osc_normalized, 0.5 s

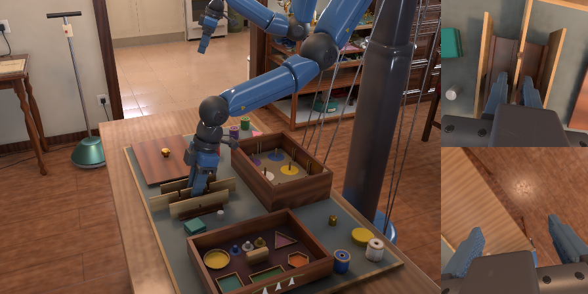R 471 -343 1022, 32 -11 -94, -31 -95 0, 94. L 626 345 833, 27 4 -96, 16 -99 0, 22. Base. Camera 726 1176 1436, -18 -85 -50, -98 21 -2

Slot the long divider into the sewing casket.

[0.000, 0.000, 0.000, 0.000, 0.000, 0.000, -1.00, 0.004, 0.000, -0.003, 0.000, 0.000, 0.000, 0.99, 0.000, 0.000, 0.000]
